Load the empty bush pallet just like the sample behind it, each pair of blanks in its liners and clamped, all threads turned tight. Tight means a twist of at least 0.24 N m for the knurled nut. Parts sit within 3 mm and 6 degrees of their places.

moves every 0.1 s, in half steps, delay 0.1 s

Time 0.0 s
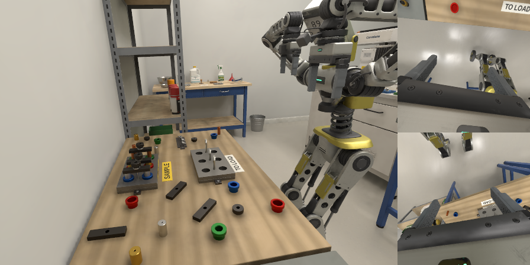C519 R599523501500600500503500400110e600480572 L586529403500600500497500600110e657485400

hold
B501500503
B503500512
B505500524
B508500537
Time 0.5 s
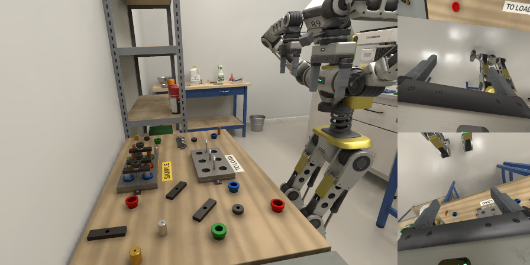C519 R599523500500600500505500400110e599480571 L588529401500600500495500600110e658485400

L501500498 B510501547
R500500498 B512501557
B514501565
L502500500 B515501571
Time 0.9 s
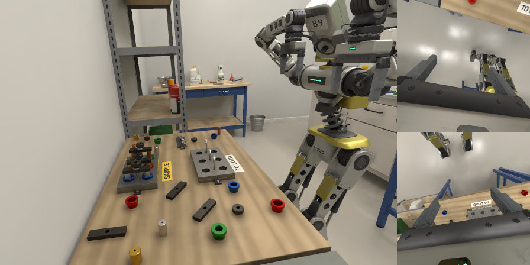C519 R597523489500600500520500402110e588480561 L601529389500600500480500598110e670485399

B516501575
L502500500 B517501578
B517501578
B516501576
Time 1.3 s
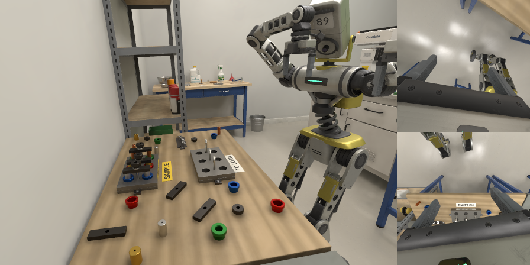C519 R598523472500600500541500409110e573480541 L624529377500600500458500591110e688485401

B515501573
B514501568
B513501560
B511500551
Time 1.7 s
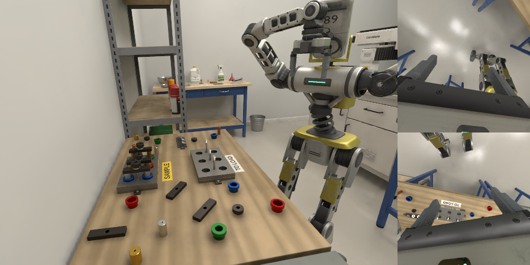C519 R601523458500600500560500420110e562480519 L647529370500600500440500580110e706485407

L498500500 B509500541
B507500530
L498500500 B504500518
B503500505
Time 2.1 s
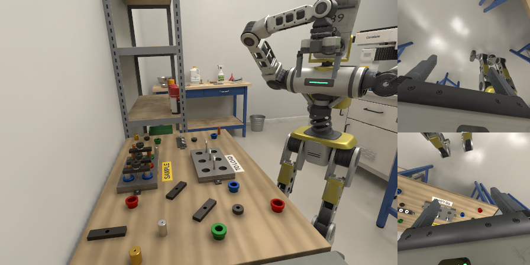C519 R605523450500600500568500427110e558480505 L660529368500600500432500573110e715485413

R499500502 L498500500 B507500491
B518500477
L495500497 B530499464
L493502496 B541498452
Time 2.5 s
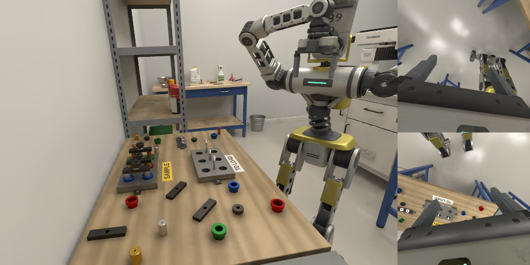C519 R599523449500600500566500424110e556480504 L651529364499600500434500575110e710485409

B549498441
R496500501 L496500501 B555497433
B560496428
L496500501 B562496425
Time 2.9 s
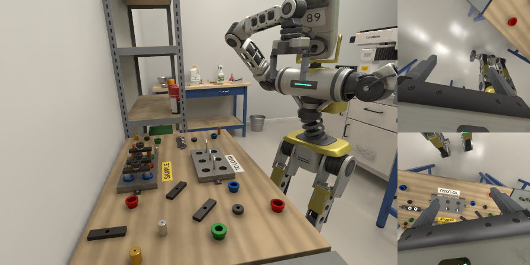C519 R572523445500600500551500414110e541480507 L608529352500600500449500586110e677484387

B562496425
R500500502 B559496428
B554496434
B547497442
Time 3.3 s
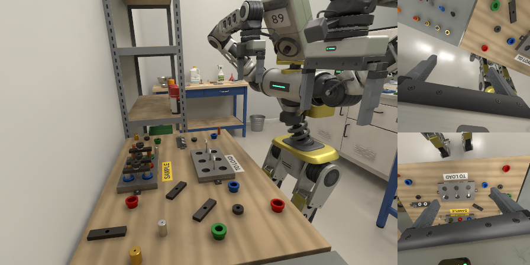C519 R540523447500600500531500405110e523480515 L554530349500600500469500595110e629484368

B539498452
B529499464
L506500499 B518499478
B507500491
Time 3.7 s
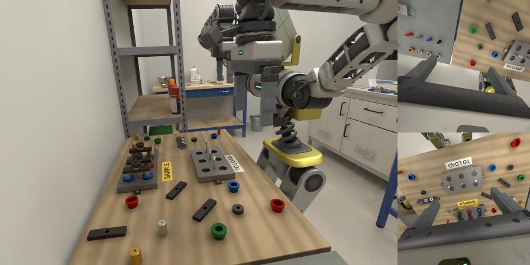C519 R521523452500600500518500402110e512480522 L522530353500600500482500598110e595484361

R506498499 L508498498
hold
L500500500
hold
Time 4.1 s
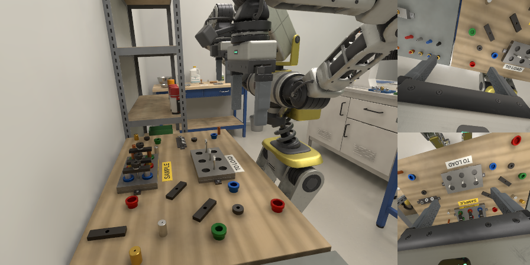C519 R521523452500600500517500402110e511480523 L522529353500600500483500598110e593485360

hold
hold
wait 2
L503502497500498500500
L508504492502496501500
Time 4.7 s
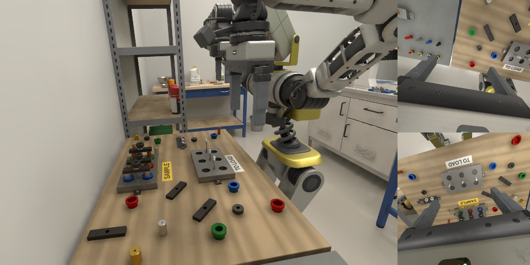C519 R521523452500600500517500401110e511480523 L521529353500600500483500598110e593485360

L513508486502494501500
L518512481503492503500
L522516480505492503500
L525522477507490502500
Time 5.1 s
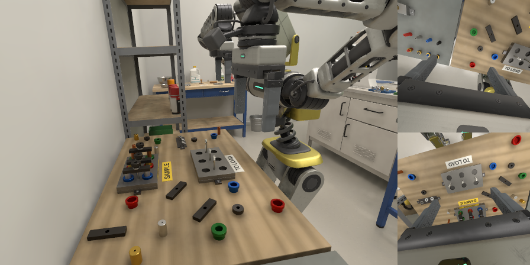C519 R521523452500600500517500401110e511480523 L525531350498600502478498597110e596487359

L527528477509488502500
L528534479509488504500
L526540481509490504500
L523546484511490501500e524546482
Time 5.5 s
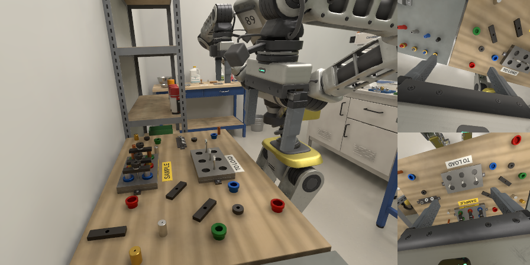C519 R521523452500600500517500401110e511480523 L530538345495600508470490595110e602494355

L518552491513492501500e519554479
L512558499515494502500e515560480
L503560505515496502500e509564479
L495560514513500501500e497564478
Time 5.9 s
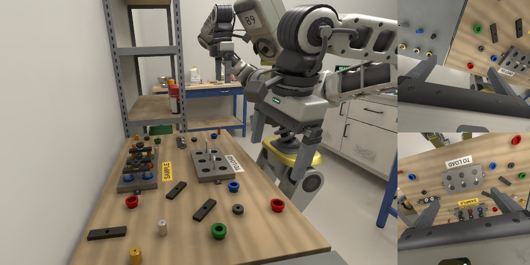C519 R521523452500600500517500401110e511480523 L534550344492598518465480592110e607506351

L485560524512504499500e488566478
L477558533512506499500e481562480
L470552538510508499500e473558482
L466546544506512500500e465552484
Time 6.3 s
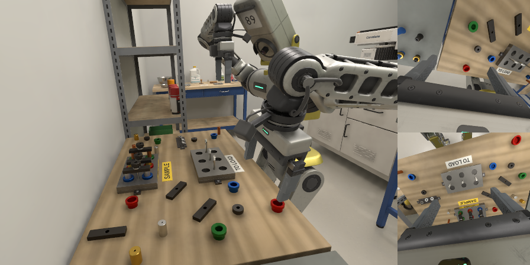C519 R521523452500600500517500401110e511480523 L530562349493596527468472590110e605520347

L461540549504516499500e457544484
L457532552500518500500e451534486
L457524552498518500500
L459518552494518500500
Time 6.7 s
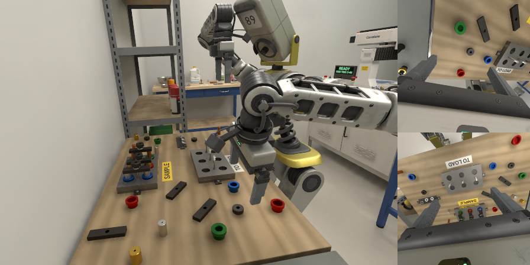C519 R521523452500600500517500401110e511480523 L521570360497595530479470593110e596529344

Re500500500 L461512549492518500500e445510495
L462506547490520501500e448498497
Re500498500 L462500545486520501500e444488500
L467498539484518502500e450488504
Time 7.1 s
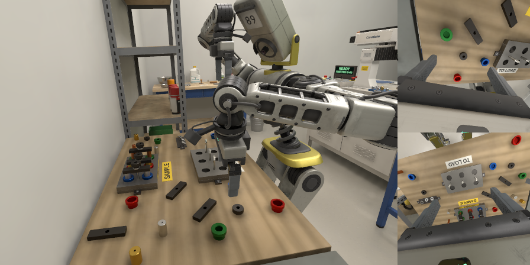C519 R521523452500600500517500401110e511480523 L513572370501597523492477597110e584532343

Re502500500 L474496529484514502500e458484504
L479494524484514502500e460482506
L480490519484512502500e467476506
L483492515486510501500e474480504
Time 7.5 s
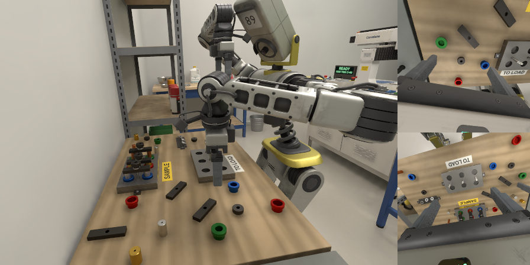C519 R521523452500600500517500401110e512480523 L508571376501599511503489599110e574529344

L486492512488508503500e479482505
L492494508490506502500e481484507
L493494506492504502500e485484506
L495494503494504500500
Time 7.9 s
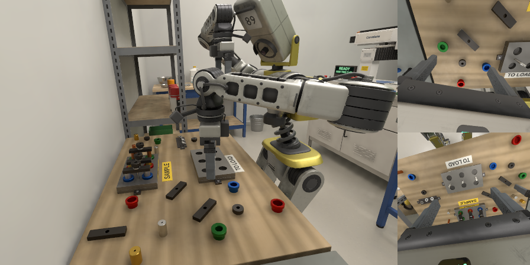C519 R521523452500600500517500401110e512480523 L505570378500600502508498600110e569524345

L496496501496502501500
hold
L500500500500500500500
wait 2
R496490509 L502498493
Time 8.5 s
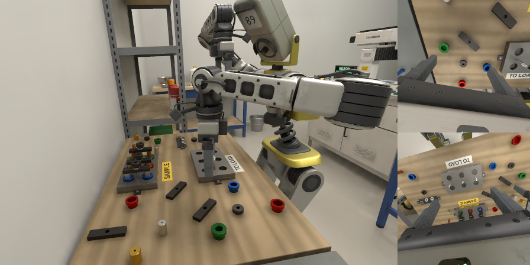C519 R521523452500600500517500401110e512480523 L504569379500600500510500600110e568523345

R491486523 L504504483
R484508550500502498500 L508538465
R476538576501504496500 L510578448500500500460
R472556592501506496500 L510600442500500500460
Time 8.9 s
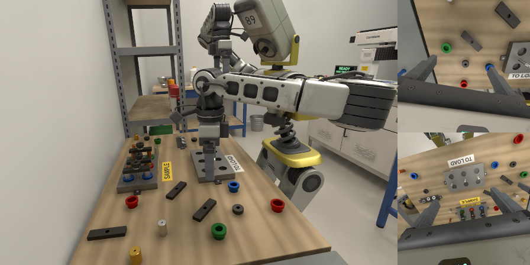C519 R519522458500600500517500401110e511481528 L505572375500600500510500600110e570525344

R475562597500506494460e488542598 L511602444500500500460
R481566598502508493460e496546598 L511594452500500500482
R485568595502508493460e501552595 L509580463
R489570594502508491463e509556595 L505560478
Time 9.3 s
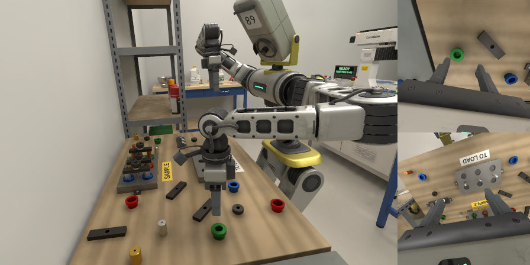C519 R513535478505600500512499401072e507490549 L508593363501600500510499600057e576530343

R493570595502510491500 L501540489
R499570595502510491500 L501520496
R501570595502510491500
R506570596502508491500
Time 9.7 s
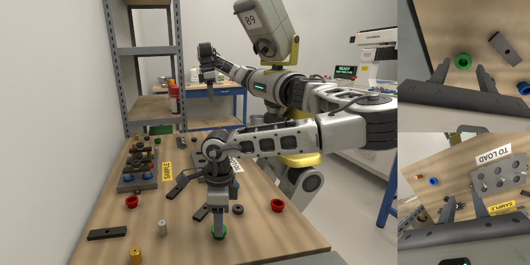C519 R512551498511599500505499400035e511503570 L508603360501600500510500600057e577532343

R511572594502508491500e564562583
R517572593500510494500
R519570592500510494500
R523570591500508494500
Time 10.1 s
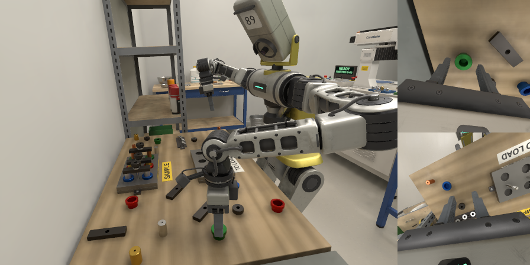C519 R514566518517599499498499400035e525518588 L508603360500600500510500600057e577532343

R526572588500506494500
R530572585500506494500
R533572582503506495500
R530564571501504498500
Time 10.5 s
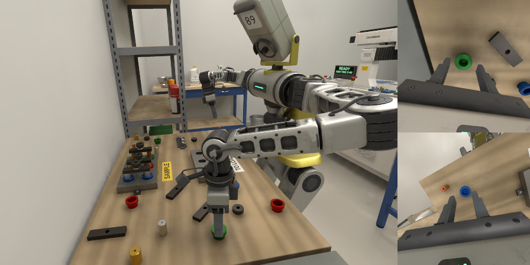C519 R519582537522598497493499400035e547531599 L508603360500600500510500600057e577532343

R524554556501502498500
R516542537e548514502
R509532520e527514499
R504516507e513508501
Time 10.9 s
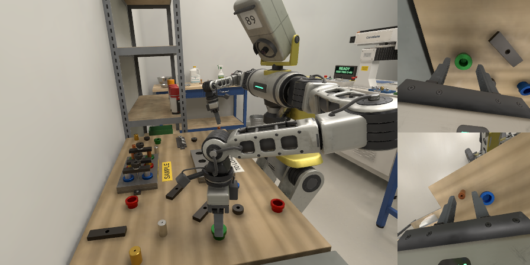C519 R525594550524597498490500400035e564536601 L508603360500600500510500600057e577532343

Re502498501
hold
hold
R498504500 L500504500
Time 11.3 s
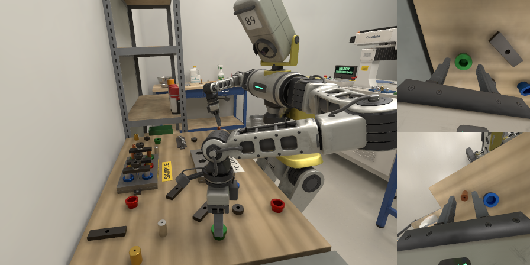C519 R526596551524597498491500400035e565537601 L508603360500600500510500600057e577532343

R497512503 L500510498
R499522502 L500516498
R500530500 L500516500
R500528500 L500514502
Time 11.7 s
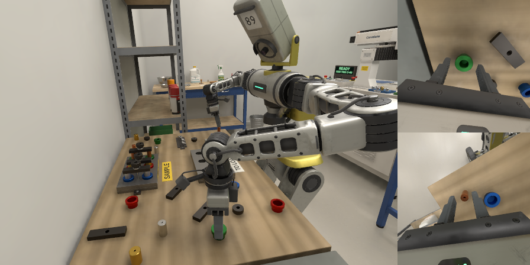C519 R525598551524597498491500400035e564537601 L508604360500600500510500600057e576533343

R500522500 L500512500
R500514500 L500508500
L500504500
hold
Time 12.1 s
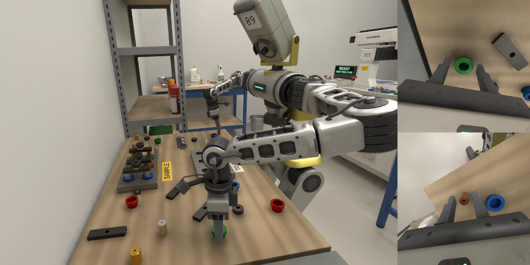C519 R525603551524597498491500400035e563536601 L508607360500600500510500600057e576533343

R500500500500500500465 L500500500498500500460
L500500500498500500460
L500500500500500500460
L500500500500500500490
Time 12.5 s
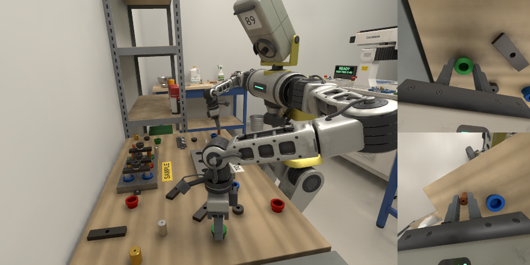C519 R525603551524597498491500400017e563536601 L508607360500600499510500600039e576533343

L500500500500500500490
L500500500500500500490
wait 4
L500480502
L501460510
L500440539e500484502
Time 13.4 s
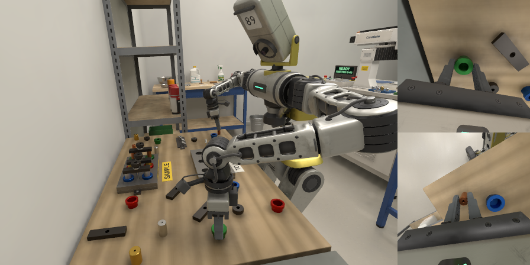C519 R525603551524597498491500400017e563536601 L508606360500600500510500600038e576533343

Re502504500 L502434572e488480503
L502440597e474484502
L505454610e458488506
L505466618e441482513
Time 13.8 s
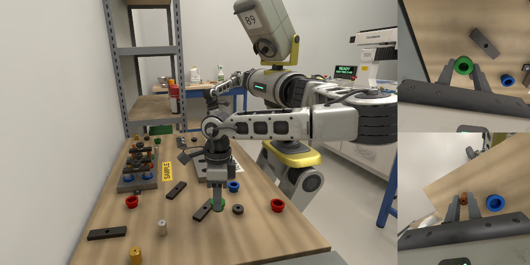C519 R525603551524597498491500400017e563537601 L509593373500600499510501600038e574530344

L504474621e430480518
L504478621e420480526
L504480621
L506484622
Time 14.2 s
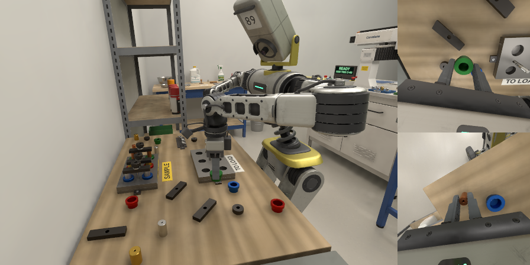C519 R525603551524597498491500400017e563537601 L509587399500600499510501600038e559526347

L504484623
L504484623
L504484621e408478577
L504486621e413474590
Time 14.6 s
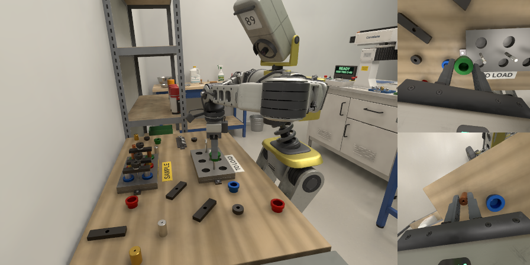C519 R525603551524597498491500400017e563537601 L510583425500600499510501600038e538522359

L504488623
L504496623
L504506621
L505526616
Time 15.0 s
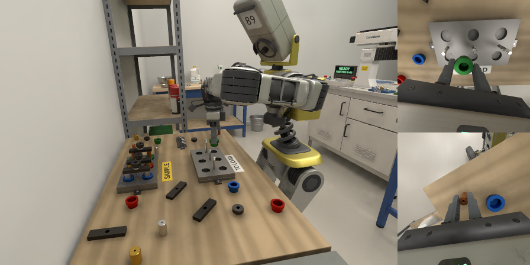C519 R525603551524597498491500400017e563537601 L511581451500600499510501600038e521518380

L504546604e460520605
L501562576
L500568548
L499558521
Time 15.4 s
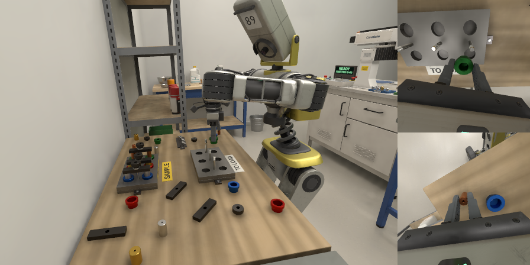C519 R525603551524597498491500400017e563537601 L512589473500600499510501600038e512522402

L500542506
L500522500
hold
hold
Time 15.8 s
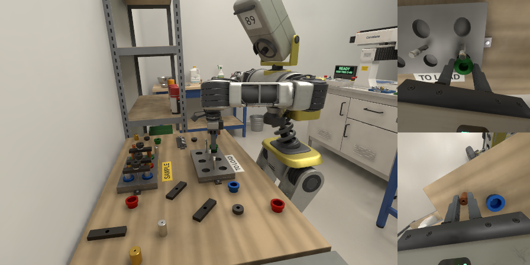C519 R525603551524597498491500400017e563537601 L512599476500600500510500600038e511528406

hold
L498500499
L498504499
L498506500
L498508500
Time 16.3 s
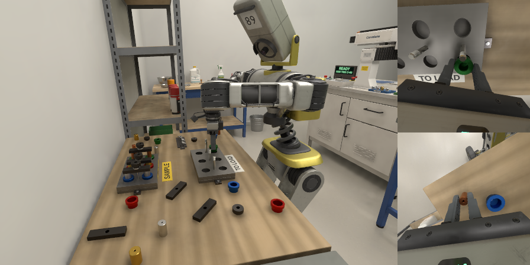C519 R525603551524597498491500400017e563537601 L512599476500600500510500600038e511528405

L500510500
L500510500
L500510500
L500510500
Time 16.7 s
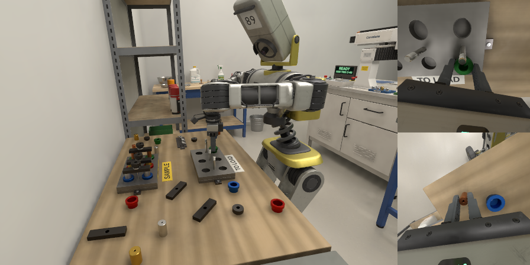C519 R525603551524597498491500400017e563537601 L512602476500600500510500600038e510529406

L500510500
L500508500
L500508500
hold
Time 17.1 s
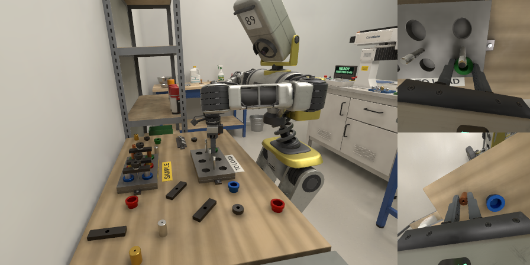C519 R525603551524597498491500400017e563537601 L512604476500600500510500600038e510530406

L500502500500500500514
hold
hold
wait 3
R499482494 L500480500
